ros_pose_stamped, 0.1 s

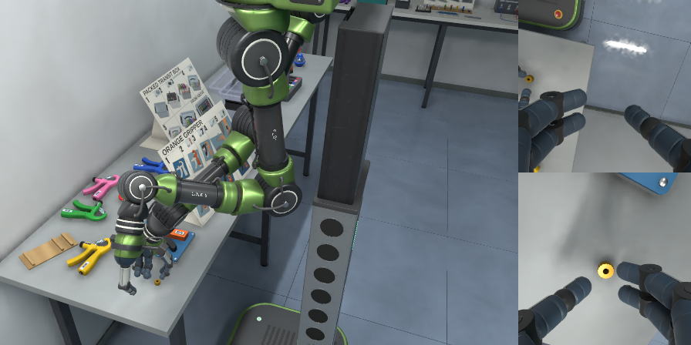R 347 279 45, -3 -2 -100, -87 -49 3, 22, tips 0 -20 146, 12 19 147, -12 19 147. L 276 451 223, 0 -2 -100, -11 99 -2, 33, tips 0 26 146, 12 -24 146, -12 -24 146. Base. Camera -203 1043 1035, 25 -78 -57, -95 -32 3
right_pose: {position: {x: 0.3467, y: 0.2794, z: 0.0452}, orientation: {x: 0.863, y: -0.504, z: -0.007, w: 0.015}}
right_gripper: {position: 0.0222}
right_thumb: {thumb_x: 0.0000, thumb_y: -0.0204, thumb_z: 0.1458}
right_index: {index_x: 0.0115, index_y: 0.0190, index_z: 0.1469}
right_middle: {middle_x: -0.0115, middle_y: 0.0190, middle_z: 0.1469}
left_pose: {position: {x: 0.2762, y: 0.4507, z: 0.2227}, orientation: {x: 0.054, y: -0.999, z: 0.008, w: 0.001}}
left_gripper: {position: 0.0329}
left_thumb: {thumb_x: 0.0000, thumb_y: 0.0261, thumb_z: 0.1459}
left_index: {index_x: 0.0115, index_y: -0.0239, index_z: 0.1463}
left_middle: {middle_x: -0.0115, middle_y: -0.0239, middle_z: 0.1461}
base: {forward: 0.0000, left: 0.0000, turn_left: 0.000}

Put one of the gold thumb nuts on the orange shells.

right_pose: {position: {x: 0.3466, y: 0.2795, z: 0.0424}, orientation: {x: 0.863, y: -0.504, z: -0.008, w: 0.013}}
right_gripper: {position: 0.0223}
right_index: {index_x: 0.0115, index_y: 0.0190, index_z: 0.1468}
right_middle: {middle_x: -0.0115, middle_y: 0.0191, middle_z: 0.1468}
left_pose: {position: {x: 0.2762, y: 0.4509, z: 0.2227}, orientation: {x: 0.054, y: -0.999, z: 0.008, w: 0.001}}
left_gripper: {position: 0.0325}
left_thumb: {thumb_x: 0.0000, thumb_y: 0.0259, thumb_z: 0.1458}
left_index: {index_x: 0.0115, index_y: -0.0240, index_z: 0.1463}
left_middle: {middle_x: -0.0115, middle_y: -0.0240, middle_z: 0.1460}
base: {forward: 0.0001, left: -0.0001, turn_left: 0.000}
